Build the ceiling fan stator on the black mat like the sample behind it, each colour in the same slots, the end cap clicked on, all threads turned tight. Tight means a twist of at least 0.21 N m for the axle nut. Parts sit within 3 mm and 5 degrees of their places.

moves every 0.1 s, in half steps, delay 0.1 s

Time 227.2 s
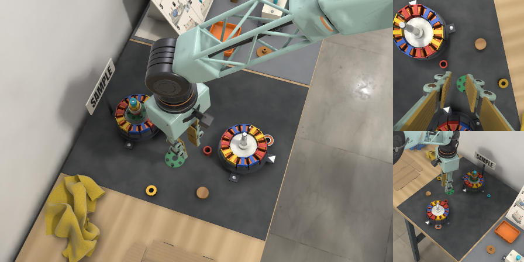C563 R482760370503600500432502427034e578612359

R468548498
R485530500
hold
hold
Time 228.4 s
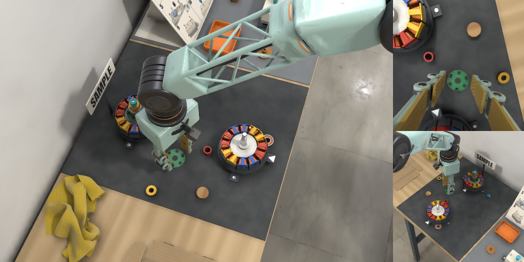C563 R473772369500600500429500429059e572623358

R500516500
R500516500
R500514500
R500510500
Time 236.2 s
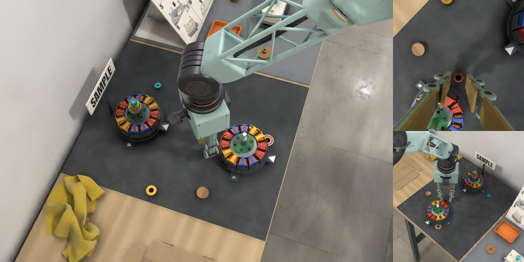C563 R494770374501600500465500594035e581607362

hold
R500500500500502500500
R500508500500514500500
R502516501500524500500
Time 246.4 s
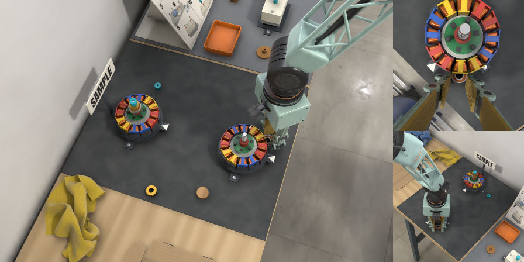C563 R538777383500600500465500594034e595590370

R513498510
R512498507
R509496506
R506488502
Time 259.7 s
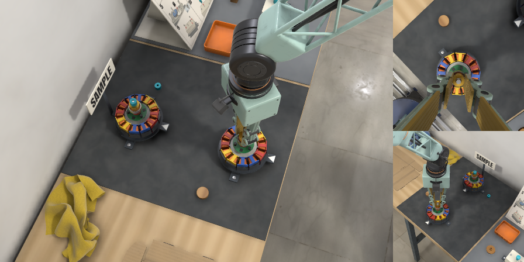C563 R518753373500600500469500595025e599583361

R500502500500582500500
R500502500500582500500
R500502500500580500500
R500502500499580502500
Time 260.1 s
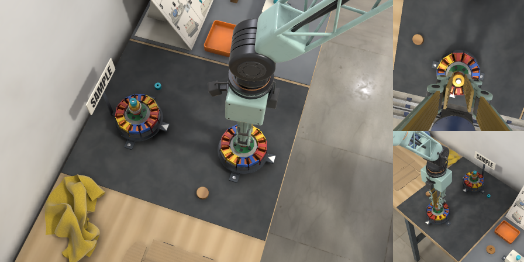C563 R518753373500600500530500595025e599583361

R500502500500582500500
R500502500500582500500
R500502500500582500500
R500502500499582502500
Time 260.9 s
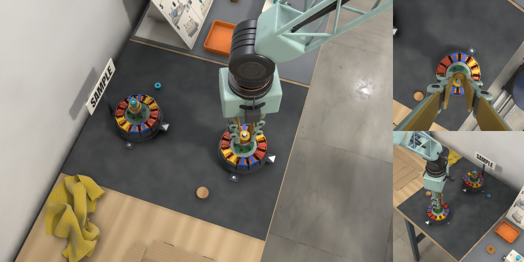C563 R518753373500600501600500502025e599583361

R500502500498580499500
R500502500500582500500
R500502500500584500500
R500502500500582500500
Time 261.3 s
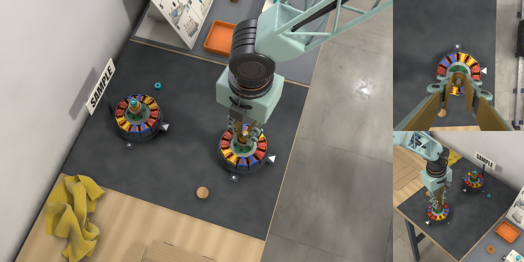C563 R518753373500600500583500444025e599583361

R500502500499582502500
R500502500500582500500
R500502500498580499500
R500502500500560500500
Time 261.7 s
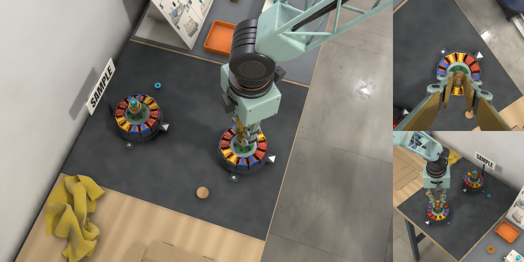C563 R518753373500600500534500406025e599583361

R500502500499526502500
hold
R500502500500500500500
hold
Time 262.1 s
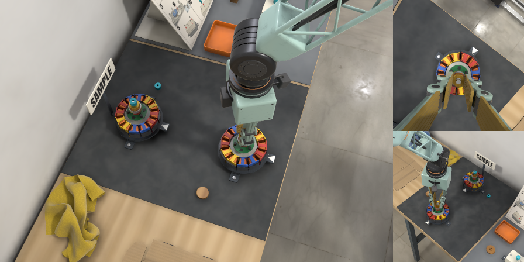C563 R518753373500600500515500401025e599583361

hold
R500502500500498500511
hold
hold
hold
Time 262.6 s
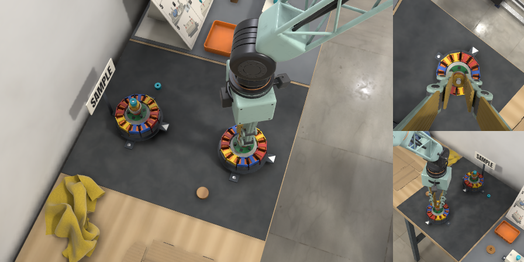C563 R518753373500600500515500401030e599583361

hold
R500498500500478500500
R500500500500444500500
R500500500500424500500
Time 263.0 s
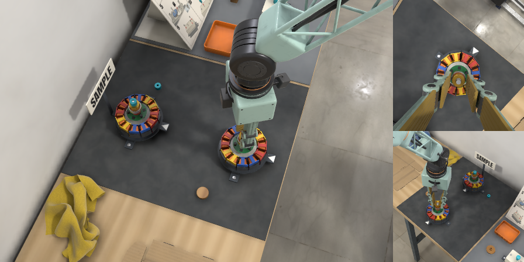C563 R518753373500600500522500402036e599583361

R500500500500418500500
R500500500500418500500
R500500500500418500500
R500500500500416500500
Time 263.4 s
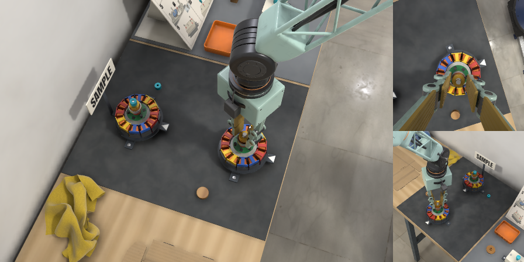C563 R518753373500600500573500431036e599583361

R500500500500418500500
R500500500500418500500
R500500500500418500500
R500500500500418500500
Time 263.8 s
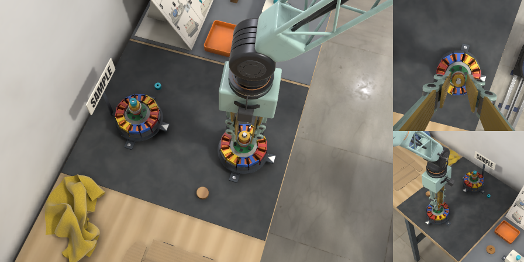C563 R518753373500600500598500480036e599583361

R500500500500418500500
R500500500500418500500
R500500500500418500500
R500500500500420500500
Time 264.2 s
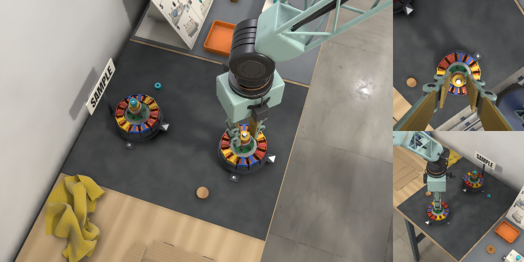C563 R518753373500600500588500548036e599583361

R500500500500422500500
R500500500500422500500
R500500500502420501500
R500500500500420500500
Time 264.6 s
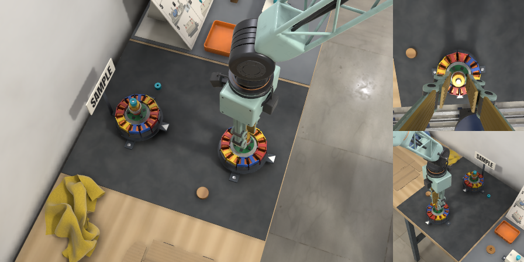C563 R518753373500600500551500586036e599584361

R500498500500422500500
R499500502500422500500
R500500500500420500500
R500500500500420500500
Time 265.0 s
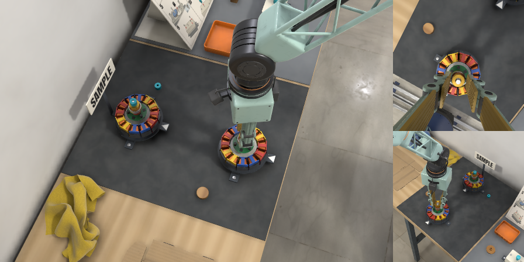C563 R518753373500600500486500599036e599583361

R500500500500420500500
R500500500500422500500
R500500500500422500500
R500500500500422500500
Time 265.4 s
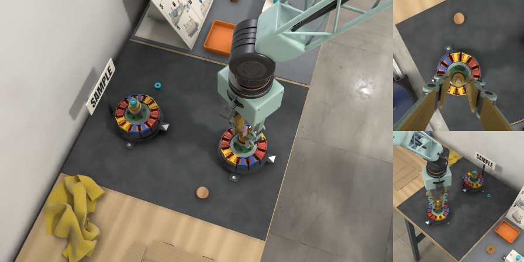C563 R518753373500600500432500573036e599583361

R500500500500420500500
R500500500500420500500
R500500500500422500500
R500500500500422500500
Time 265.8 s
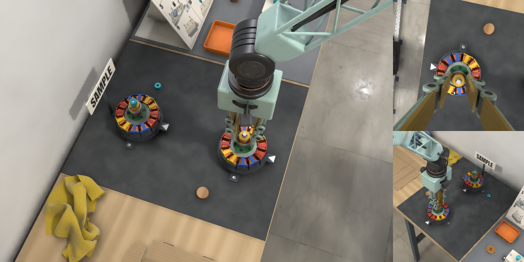C563 R518753373500600500402500521036e599583361

R498500499500422500500
R500500500500420500500
R500500500500420500500
R500500500499422502500
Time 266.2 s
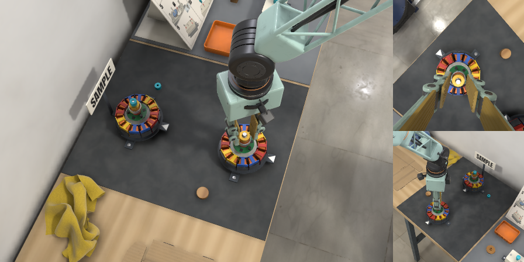C563 R518753373500600500408500462036e599583361

R500500500499422502500
R500500500500444500500
hold
hold
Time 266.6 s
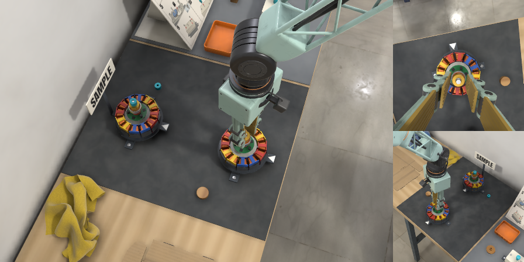C563 R518753373500600500440500420036e599583361

hold
R500500500500500500480
hold
hold
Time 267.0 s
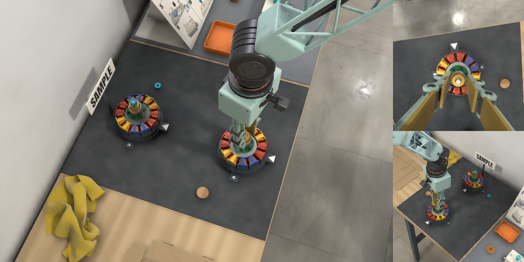C563 R518753373500600500441500419035e599583361

hold
R500500500
hold
R500500500500510500500
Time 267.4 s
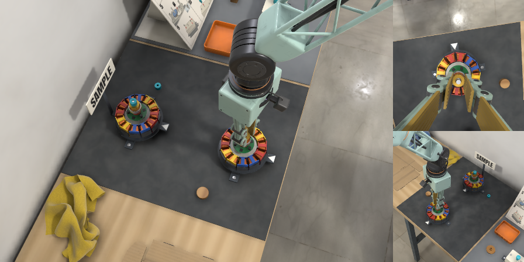C563 R518753373500600500441500419025e599583361

R500500500500540500500
R500500500500568500500
R500500500500578500500
R500500500500580500500
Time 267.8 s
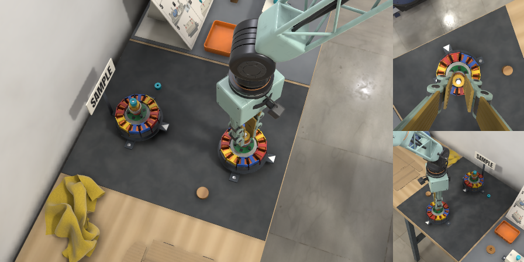C563 R518753373500600500417500445025e599583361

R500500500500580500500
R500500500500578500500
R500500500500578500500
R500500500500580500500
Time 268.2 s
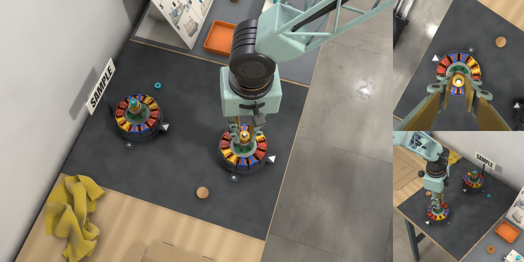C563 R518753373500600500400500501025e599583361

R500500500500580500500
R500500500500578500500
R500500500500578500500
R500500500500580500500
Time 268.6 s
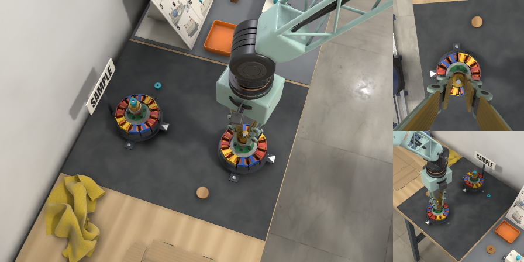C563 R518753373500600500419500558025e599583361

R500500500500580500500
R500500500500580500500
R500500500500578500500
R500500500500578500500
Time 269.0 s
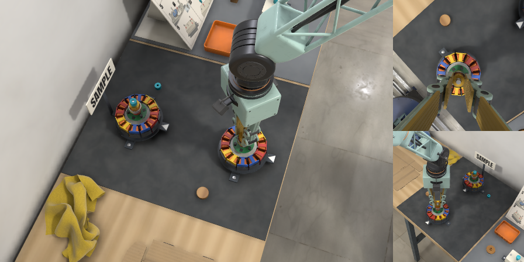C563 R518753373500600500459500591025e599584361

R500500500500580500500
R500500500500580500500
R500500500500580500500
R500500500500578500500
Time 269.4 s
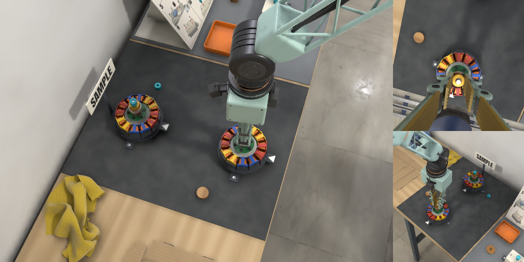C563 R518753373500600500525500597025e599584361

R500500500500580500500
R500500500500580500500
R500500500500580500500
R500500500500580500500
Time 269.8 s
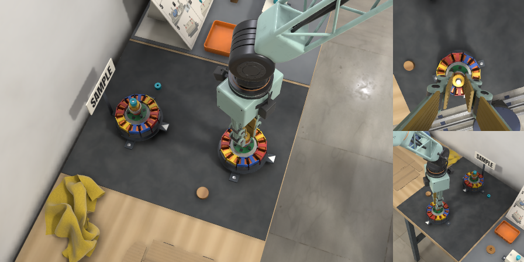C563 R518753373500600500576500565025e599584361

R500500500500582500500
R500500500500582500500
R500500500500582500500
R500500500500582500500
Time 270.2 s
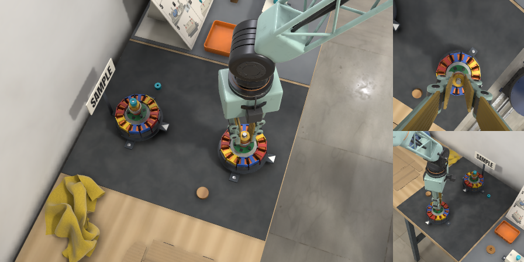C563 R518753373500600500600500508025e599584361

R500500500500582500500
R500500500500582500500
R500500500500582500500
R500500500500582500500
